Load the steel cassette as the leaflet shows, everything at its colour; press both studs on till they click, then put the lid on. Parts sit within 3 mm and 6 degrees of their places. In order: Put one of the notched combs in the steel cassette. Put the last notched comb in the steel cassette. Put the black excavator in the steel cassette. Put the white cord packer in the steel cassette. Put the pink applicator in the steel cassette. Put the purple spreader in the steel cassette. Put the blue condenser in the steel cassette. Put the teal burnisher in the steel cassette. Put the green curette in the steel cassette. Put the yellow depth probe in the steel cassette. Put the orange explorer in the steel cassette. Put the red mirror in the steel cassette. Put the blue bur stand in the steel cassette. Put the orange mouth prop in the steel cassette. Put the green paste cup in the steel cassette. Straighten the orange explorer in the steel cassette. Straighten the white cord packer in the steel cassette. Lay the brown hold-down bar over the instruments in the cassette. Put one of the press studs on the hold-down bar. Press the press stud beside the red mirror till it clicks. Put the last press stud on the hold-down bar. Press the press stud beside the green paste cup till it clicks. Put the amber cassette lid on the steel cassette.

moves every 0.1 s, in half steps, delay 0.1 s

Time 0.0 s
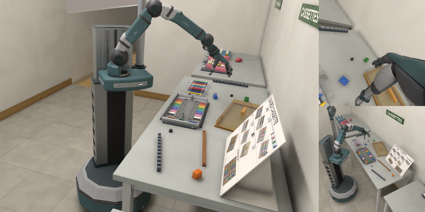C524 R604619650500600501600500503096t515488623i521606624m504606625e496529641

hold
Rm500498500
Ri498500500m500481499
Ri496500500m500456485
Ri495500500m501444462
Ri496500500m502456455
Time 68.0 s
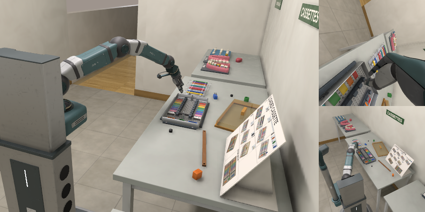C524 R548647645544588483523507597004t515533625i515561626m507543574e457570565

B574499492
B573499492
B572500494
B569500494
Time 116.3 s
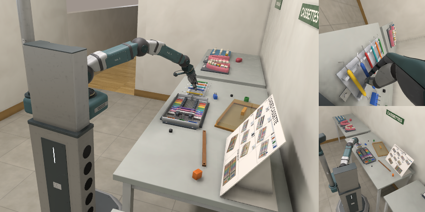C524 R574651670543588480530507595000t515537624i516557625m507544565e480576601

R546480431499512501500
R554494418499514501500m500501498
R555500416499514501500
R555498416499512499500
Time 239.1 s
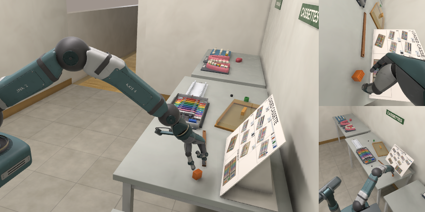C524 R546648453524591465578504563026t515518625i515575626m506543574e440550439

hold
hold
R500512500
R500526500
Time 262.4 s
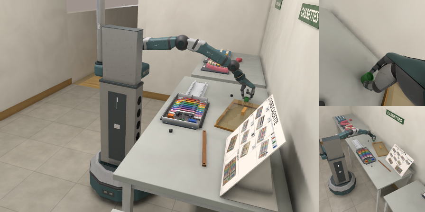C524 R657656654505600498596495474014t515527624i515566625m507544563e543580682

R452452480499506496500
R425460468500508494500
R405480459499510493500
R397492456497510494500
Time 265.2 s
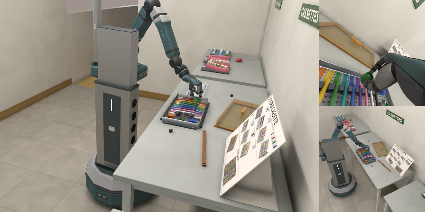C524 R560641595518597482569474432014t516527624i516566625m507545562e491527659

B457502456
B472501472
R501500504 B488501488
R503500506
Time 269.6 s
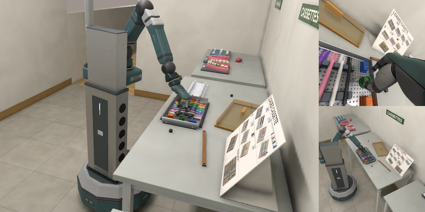C524 R543648571502600495566494425014t516526624i516568626m506543574e483530635

R533502603501480499500t500503500i500495500
R533504606501480499500t499505500i500494500
R533502606501478499500t499506500i500494500
R533502609501478499500i500494500
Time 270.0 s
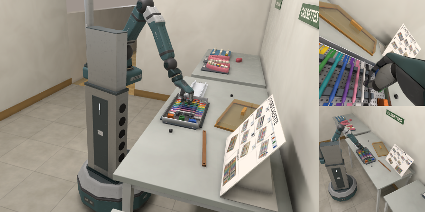C524 R549648592504600495576494435007t515530625i516562626m506543574e483527644

R534502607501478499500t500505500i501494500
R534502607501476499500t500506500i501494500
R536502609501476499500t500506500i501494500
R534502607501476499500t500506499i500495499
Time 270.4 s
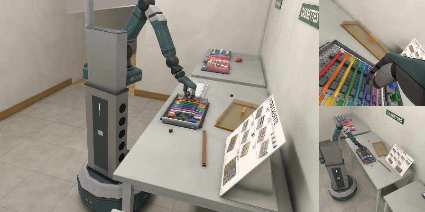C524 R556648613505600496586493449000t515536625i516555626m506543574e484524652

R530504600503478500500t500506499
R527502589501480499500i501495498
R521500569501484499500t501504499m500500497
R516500549500488500500i501495499
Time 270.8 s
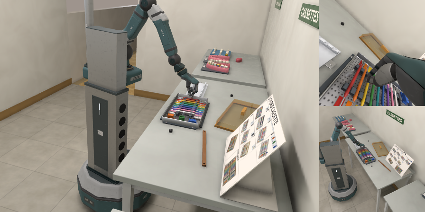C524 R562649632506600497593493463000t515540625i517552625m506543574e486524658

R510500527m500500497
Rm500500497
R501500504t500504498i500495498
hold
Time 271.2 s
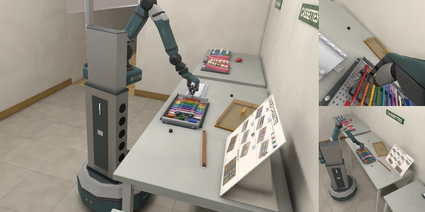C524 R563649636506600497594493466000t515540625i517551626m506543570e487524660

Rm500500499
Ri501496499
R499506496500502500500
R496518490i501496499
R494528486500504500500
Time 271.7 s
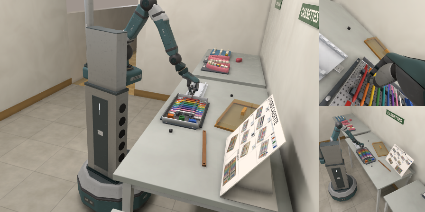C524 R563649636506600498594493466000t515540624i517551626m506543569e487524660

R496530484500504500500t500504499
R497522489
R499510493500502500500
hold
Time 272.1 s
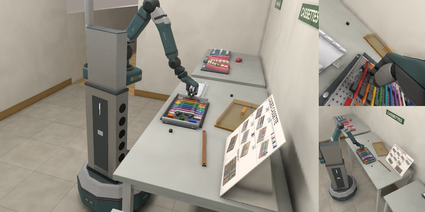C524 R562654634506600497593493464000t515539624i517551625m506543569e491527657

Ri500497499
Rt500504499
R500504500
R500508500
R500512500i501498499
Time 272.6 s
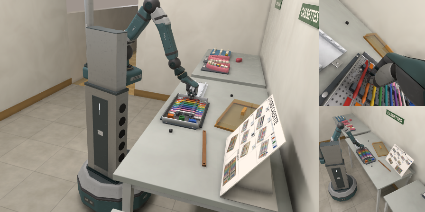C524 R562655633506600498593493463000t515539624i517550625m506543569e492527657

R500514500t501504498
R500514500
R500510500t500503499i500501500m500500501
R500506503t500505499i500501500
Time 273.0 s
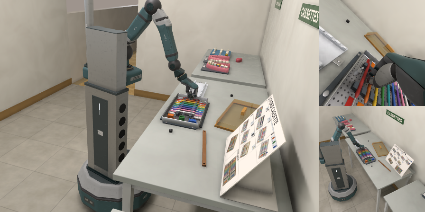C524 R562658633506600498593493463000t515538624i518549625m506543569e494528656

R500502506500498500500
R501500507t500505498
R501496504t500504498i500502500m500500501
R500492503t500506498i500499499
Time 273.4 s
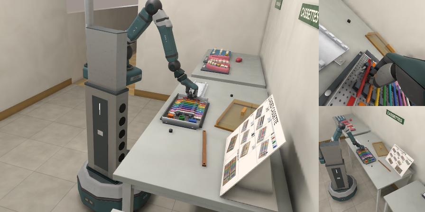C524 R562658634506600498593493464000t515538624i518549625m506543569e495529656

R500492503t501512496i501493497m500500499
R500494500t501513496i501492496m500500497
R500498494i501493497
R499498493500502500500t502512497m500500497
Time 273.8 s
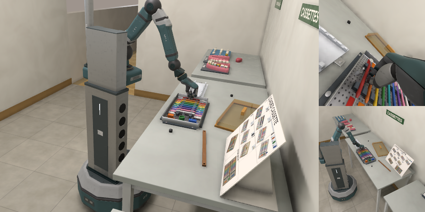C524 R562657634506600498593493464000t514539624i518548625m506543569e494528657

R499494496t502511497i501495498m500500497
Rt502510497i501496498m500501498
Rt501509498i500497499m500501500
Rm500500502
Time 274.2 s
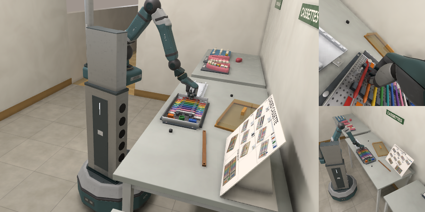C524 R562656633506600498593493463000t514539625i518548624m506544565e493528657

Rt501508498m500500503
Rt501504499i500501500m500500504
Rt501503499i500502500m500500504
Rm500500504
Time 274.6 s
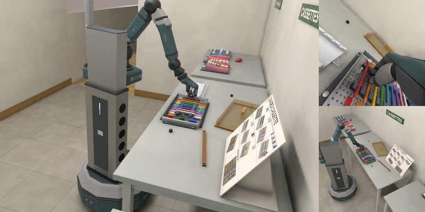C524 R562656633506600498593493463000t514539625i517549625m506544568e493528657

Rm500500504
hold
R500496500
R500486500
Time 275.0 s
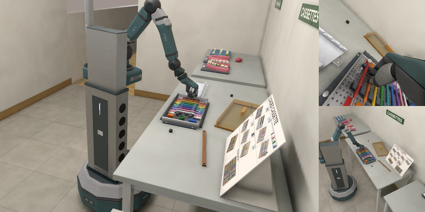C524 R562656633506600498593493463000t514539625i517550625m506544573e493528657

R499478499
R497474500
R500476500
Ri500502500
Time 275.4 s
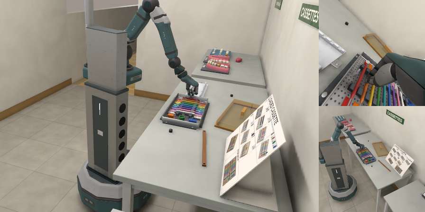C524 R562652633506600497593493463000t514539625i517550625m506544573e490526658

R500496500
Rt500503499
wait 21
Ri500503500
hold
Rt500502499
hold
Ri500502500
Rt501504499i500501500m500500499
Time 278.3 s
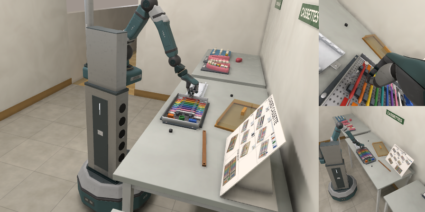C524 R562651633506600498593493463000t514539624i518550625m506544573e488525658

hold
Ri500501500
Rm500500499
Ri500502500
Rt501503499
Ri500502500
Ri500502500
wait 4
Rm500500499
Ri500502500
Ri500502500
Ri500502500
Ri500502500
Ri500502500
Ri500502500
Ri500502500
Ri500502500
Ri500502500
Ri500502500
Ri500502500
Ri500502500
R501510501
R501526501
R501534501
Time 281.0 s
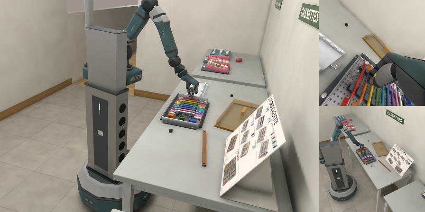C524 R562652633506600498593493463000t514539624i518550625m506544571e489525658

R499532501
R499522501
R500514500t500503499
R500506497
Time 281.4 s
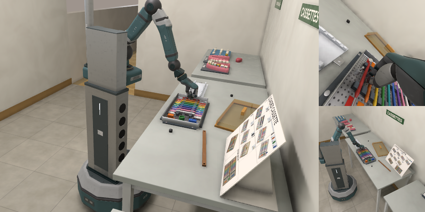C524 R562658634506600498593493464000t515539624i518550625m506544571e494528656

R499502493
R497498494i500502500
R499496496i500502500
R499494499t499503498i500502500
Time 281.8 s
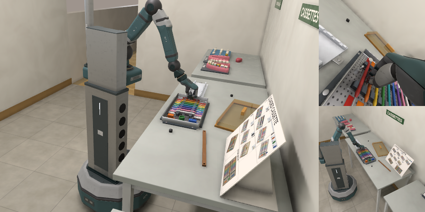C524 R562658633506600497593493463000t516538624i518550625m506544571e494529656

R499492499i500502500
R500494503t499507497i501498498m500500499
R501496504t499511496i501495497m500500497
R503496506t499509496i501496497
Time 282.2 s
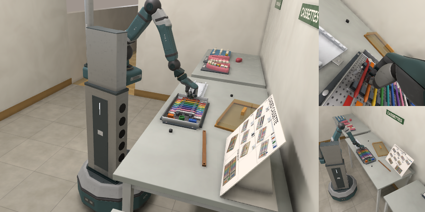C524 R562657633506600497593493463000t516539623i519549625m506544571e493528656

R501492504t499503499i499503500m500500497
R500488503i499503500m500500497
R500482500m500500499
R500476500
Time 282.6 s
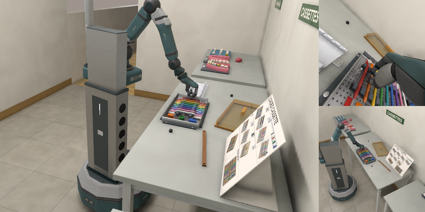C524 R562655634506600498593493463000t514540623i518552625m506544567e492527657

R500474500t500495501i500503501m500500508
R500480500i499503501
Rt500496501m500500506
R500498500i499500500
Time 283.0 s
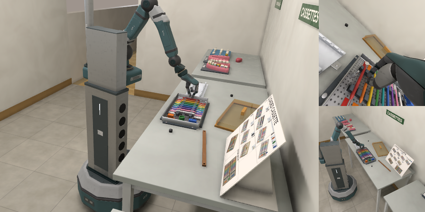C524 R562651634506600498593493463000t514537623i518555626m506544573e488525658

Ri500498499
Rt501501500
R497502489500502500500i500497499
R493504473500506500500t501505498i500494498m500500498
R491514469500508500500t501508497i501491497m500500497
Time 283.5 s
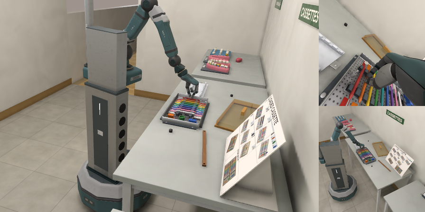C524 R562651632506600497592493462000t515537624i518553625m506544574e488525658

R491526475500506500500i501492497m500500497
R494532483500504500500t500501500i500499500m500500497
R497530492t500499500i499501500m500500497
R497520497i500501500m500500497
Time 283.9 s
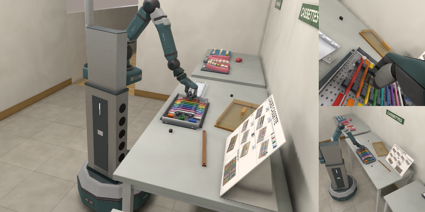C524 R560656628506600497591493459000t515539623i517550625m506544570e491527655

R499512499m500500497
R500506503t501503499i501497499m500500499
R503502506500498500500t501507498i501493497m500500498
R503498506m500500497
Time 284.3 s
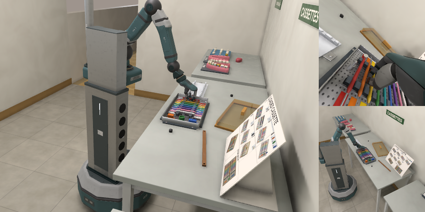C524 R560658628506600497591493459000t515538623i518551624m506544567e494529654

Rt501503500i500497499
R500496503i500497499m500501498
R500496503t501504500i500496499
R499496499t502505499i501494498m500501499
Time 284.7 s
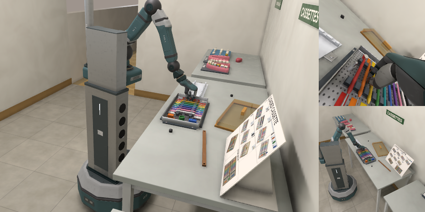C524 R560658628506600497591493459000t514539623i517550624m506544564e494529654

R499498496t502506498i501493497m500500499
R499498496500502500500t501502501i500500501m500499510
R499494496
R499486499
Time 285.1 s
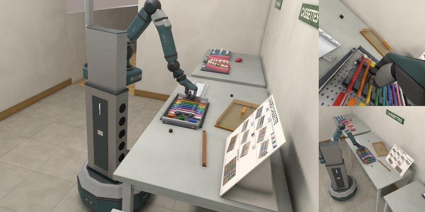C524 R560657628506600497591493459000t514539624i517551625m506544568e493528654

R500480500i501497499m500500503
R500476500t501507498i501493498m500500499
R500476500t501510497i501490497m500500497
R500482500t501506498i500497499
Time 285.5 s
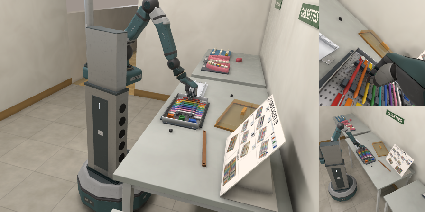C524 R560653628506600497591493459000t514539625i517550625m506544573e490526655

Rt501505499i500499500m500500497
Rt501503499i500502500m500499500
Rt501505499i500499500m500500501
Rt501506498i501496498m500500501
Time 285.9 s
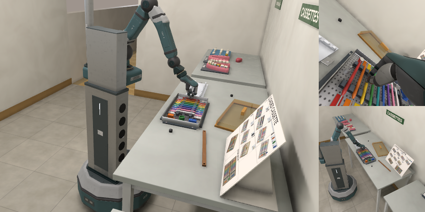C524 R560652628506600497591493459000t514540625i517552626m506543571e488525656

R500510500m500500499
R500522500m500500498
R500530500i501496499m500500497
R500528500
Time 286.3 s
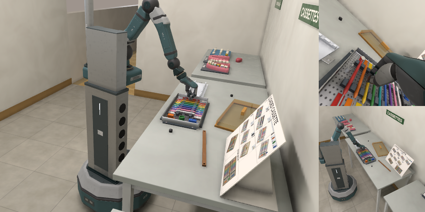C524 R560655628506600497591493459000t514541624i517552625m506543570e490526655

R500520500t501504499
R500512500
R500506503
R503502506500498500500
